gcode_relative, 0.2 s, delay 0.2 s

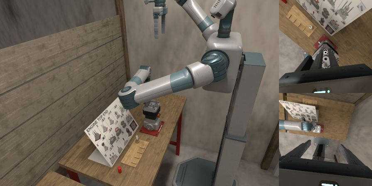R 438 -61 705, 0 0 -100, 0 -100 0, 128. L 493 100 242, 0 0 -100, 79 -61 0, 23. Base. Camera 50 1110 977, 38 -78 -50, -91 -40 -6

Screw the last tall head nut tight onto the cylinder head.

T2 G91 G1 X0.4 Y-0.4 Z0.4 A0.0 B0.0 C0.0 S0.1
